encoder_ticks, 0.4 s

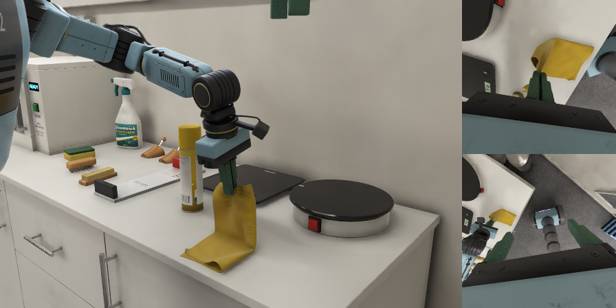R joints 119 4 -92 75 -62 97 -108, 420 37 459, 0 0 -100, 0 -100 0, 110. L joints 58 72 -79 120 61 -80 7, 369 364 123, 12 14 -98, -68 -71 -18, 3. Torso joints 443. Camera 325 -475 432, 5 96 -27, 100 -6 -1
3399,2098,998,2903,1341,3153,819,110,2703,2862,1154,3409,2739,1142,2132,3,443

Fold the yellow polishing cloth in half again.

3400,2097,998,2902,1341,3154,818,110,2634,2793,1060,3480,2531,1134,2324,2,442
